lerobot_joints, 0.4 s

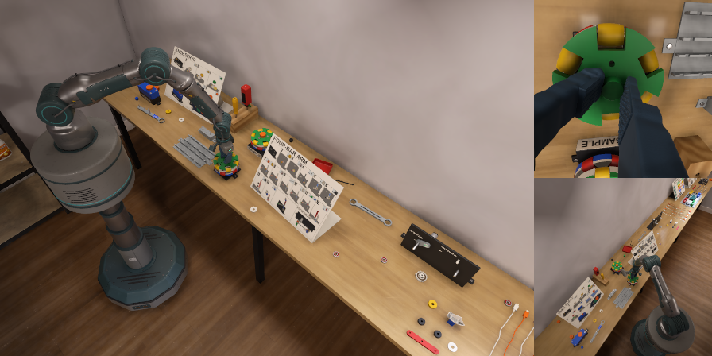R joints 88 68 83 16 33 -34, 86 -595 913, 15 6 -99, 92 37 16, 23. Torso joints 427. Base. Camera -1184 -636 2235, 64 -8 -77, -15 -99 -1
{"j1.pos": 88.2, "j2.pos": 67.8, "j3.pos": 83.4, "j4.pos": 15.9, "j5.pos": 32.6, "j6.pos": -33.9, "grip.pos": 25, "t1.pos": 426.5, "forward.pos": 0.0, "left.pos": 0.0, "turn_left.pos": 0.0}

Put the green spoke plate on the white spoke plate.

{"j1.pos": 88.3, "j2.pos": 68.2, "j3.pos": 83.1, "j4.pos": 16.3, "j5.pos": 32.6, "j6.pos": -34.2, "grip.pos": 0, "t1.pos": 426.5, "forward.pos": 0.0, "left.pos": 0.0, "turn_left.pos": 0.0}
